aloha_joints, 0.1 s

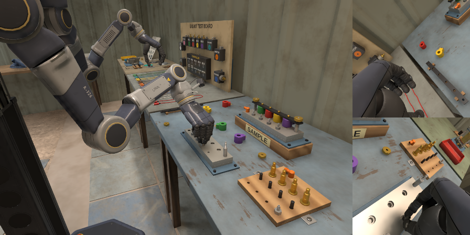R joints -15 26 -20 76 -29 -105 93, 477 -119 53, 2 0 -100, 38 -93 1, 0, tips 13 36 124, 17 52 125, 7 45 63, -10 43 56, -22 42 51. L joints 70 46 -49 109 51 -96 -4, 438 347 251, 0 0 -100, -98 18 0, 39, tips 15 -20 124, 21 -75 125, 4 -74 125, -12 -75 122, -27 -77 109. Torso joints 636. Base. Camera 204 -688 425, 28 87 -41, 94 -33 -5
[1.224, 0.807, -0.851, 1.901, 0.887, -1.682, -0.078, 0.41, 0.015, -0.020, 0.124, 0.021, -0.075, 0.125, 0.004, -0.074, 0.125, -0.012, -0.075, 0.122, -0.027, -0.077, 0.109, -0.254, 0.452, -0.348, 1.325, -0.504, -1.838, 1.629, 0.00, 0.013, 0.036, 0.124, 0.017, 0.052, 0.125, 0.007, 0.045, 0.063, -0.010, 0.043, 0.056, -0.022, 0.042, 0.051, 0.636, 0.000, 0.000, 0.000]

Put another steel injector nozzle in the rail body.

[1.223, 0.808, -0.851, 1.901, 0.887, -1.683, -0.077, 0.41, 0.015, -0.020, 0.124, 0.021, -0.075, 0.125, 0.004, -0.074, 0.125, -0.012, -0.075, 0.122, -0.027, -0.078, 0.109, -0.307, 0.533, -0.290, 1.202, -0.480, -1.932, 1.801, 0.00, 0.018, 0.051, 0.118, 0.019, 0.041, 0.121, 0.007, 0.045, 0.063, -0.010, 0.043, 0.056, -0.021, 0.041, 0.052, 0.636, 0.000, 0.000, 0.000]
